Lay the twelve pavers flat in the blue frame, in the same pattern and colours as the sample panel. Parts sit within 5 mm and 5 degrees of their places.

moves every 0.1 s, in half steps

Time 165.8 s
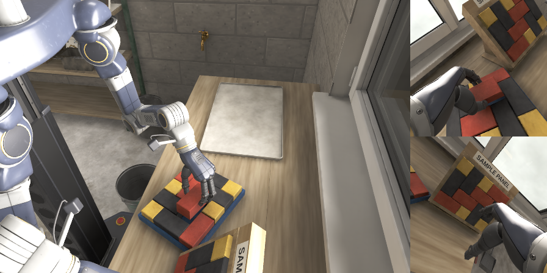C541 R451648301500600500598500479096t515488623i521606624m504606625r487607622l472604602e387657332 L484668378484596479420500559043t515481624i523424625m507424625r490457556l478458551e430658458

hold
L499500503498500501500
L498498501
hold
hold
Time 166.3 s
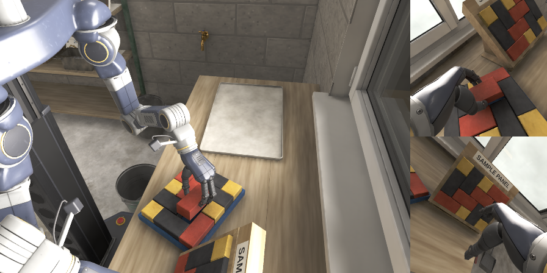C541 R451648301500600500598500479096t515488623i521606624m504606625r487607622l472604602e387657332 L484669378483596478420500559043t515481624i523424625m507424625r490457556l478458551e428659458

hold
L496492502506500493500
L491486504513500488500
L477486512511500491500
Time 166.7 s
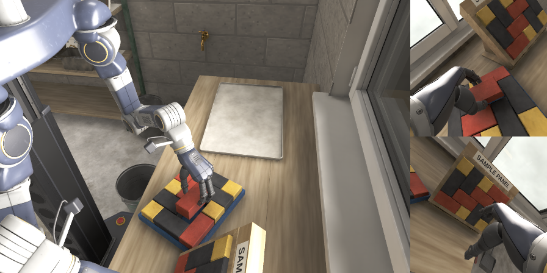C541 R451648301500600500598500479096t515488623i521606624m504606625r487607622l472604602e387657332 L483668378489598484420501559043t515481624i523424625m507424625r490457556l478458551e430658458

L465490521506500493500
L459496525503500497500
L459500525
L471508518
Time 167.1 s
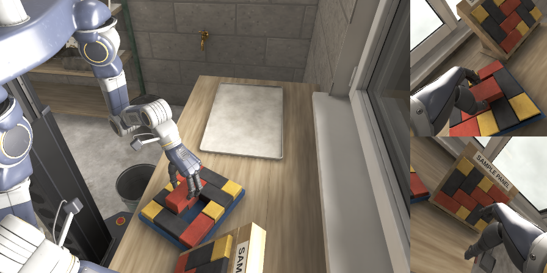C541 R451648301500600500598500479096t515488623i521606624m504606625r487607622l472604602e387657332 L475668383491599486419501559043t515481624i523424625m507424625r490457556l478458551e418659457

L485514510
L494512507
L497508503t502466489i498518496m500516496
Lt500488498i499506499m500506499
